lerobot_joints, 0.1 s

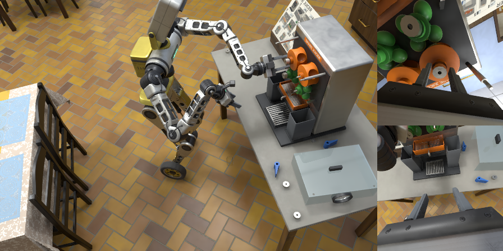R joints 46 42 -14 118 66 -100 9, 480 -214 337, 54 36 -76, 56 -83 0, 60. L joints 100 -7 -118 56 25 -85 -114, 691 49 385, 87 48 0, -36 65 67, 42. Torso joints 407. Base. Camera 668 -1230 1538, -25 55 -80, 96 26 -12
{"right_j1.pos": 46.4, "right_j2.pos": 41.6, "right_j3.pos": -14.1, "right_j4.pos": 118.4, "right_j5.pos": 65.6, "right_j6.pos": -100.4, "right_j7.pos": 8.8, "right_grip.pos": 55, "left_j1.pos": 100.5, "left_j2.pos": -7.1, "left_j3.pos": -118.4, "left_j4.pos": 55.8, "left_j5.pos": 25.0, "left_j6.pos": -85.3, "left_j7.pos": -114.4, "left_grip.pos": 38, "t1.pos": 407.0, "forward.pos": 0.0, "left.pos": 0.0, "turn_left.pos": 0.0}

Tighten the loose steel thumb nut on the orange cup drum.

{"right_j1.pos": 46.4, "right_j2.pos": 41.6, "right_j3.pos": -14.1, "right_j4.pos": 118.4, "right_j5.pos": 65.6, "right_j6.pos": -100.4, "right_j7.pos": 8.8, "right_grip.pos": 55, "left_j1.pos": 97.2, "left_j2.pos": -6.0, "left_j3.pos": -112.0, "left_j4.pos": 55.1, "left_j5.pos": 18.7, "left_j6.pos": -86.8, "left_j7.pos": -89.9, "left_grip.pos": 38, "t1.pos": 407.0, "forward.pos": 0.0, "left.pos": 0.0, "turn_left.pos": 0.0}
